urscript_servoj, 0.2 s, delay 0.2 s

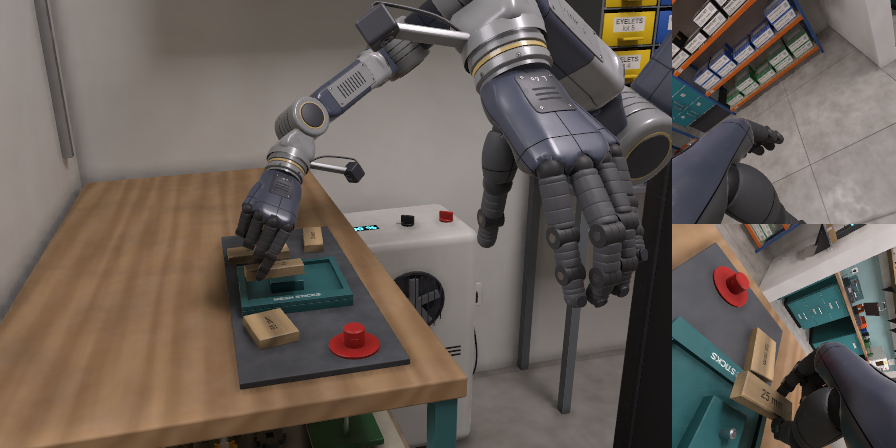R joints 63 56 -104 75 90 -27 -74, 556 -223 70, 41 -8 -91, 39 92 10, 10, tips 9 28 124, 17 60 125, 7 45 62, -10 43 56, -22 42 51. L joints -34 42 34 88 -63 -106 59, 506 246 237, 0 0 -100, -14 -99 0, 96, tips 15 12 123, 21 -106 124, 4 -106 125, -13 -107 122, -28 -104 102. Torso joints 689. Base. Camera 831 571 421, -42 -84 -33, -89 46 -4
servoj([1.0914, 0.9757, -1.8149, 1.3149, 1.5646, -0.4692, -1.2925]) # right
rq_move(229) # right
set_thumb([0.009, 0.028, 0.124]) # right
set_index([0.017, 0.060, 0.125]) # right
set_middle([0.007, 0.045, 0.062]) # right
set_ring([-0.010, 0.043, 0.056]) # right
set_little([-0.022, 0.042, 0.051]) # right
servoj([-0.5926, 0.7264, 0.6009, 1.5327, -1.1034, -1.8530, 1.0321]) # left
rq_move(0) # left
set_thumb([0.015, 0.012, 0.123]) # left
set_index([0.021, -0.106, 0.124]) # left
set_middle([0.004, -0.106, 0.125]) # left
set_ring([-0.013, -0.107, 0.122]) # left
set_little([-0.028, -0.104, 0.102]) # left
set_torso([0.689])
set_base([0.000, 0.000, 0.0000])

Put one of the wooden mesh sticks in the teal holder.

servoj([1.0949, 0.9718, -1.8245, 1.3186, 1.5393, -0.4477, -1.2547]) # right
rq_move(255) # right
set_thumb([0.014, 0.047, 0.118]) # right
set_index([0.019, 0.042, 0.118]) # right
set_middle([0.007, 0.045, 0.063]) # right
set_ring([-0.010, 0.044, 0.055]) # right
